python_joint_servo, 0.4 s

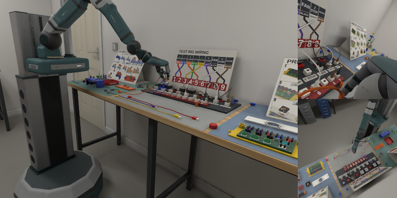R joints -27 40 104 -19 21, 637 325 138, 19 34 -92, 95 16 26, 0, tips 11 37 125, 16 58 127, 6 45 64. Torso joints 641. Base. Camera 1158 -530 297, -57 77 -27, 80 60 3
arm.servo_j([-0.473, 0.700, 1.811, -0.324, 0.369])
arm.gripper.move(0.000)
arm.move_thumb(0.011, 0.037, 0.125)
arm.move_index(0.016, 0.058, 0.127)
arm.move_middle(0.006, 0.045, 0.064)
torso.move(0.641)
base.move(0.000, 0.000, 0.000)

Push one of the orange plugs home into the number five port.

arm.servo_j([-0.497, 0.790, 1.659, -0.240, 0.690])
arm.move_thumb(0.014, 0.048, 0.121)
arm.move_index(0.018, 0.047, 0.123)
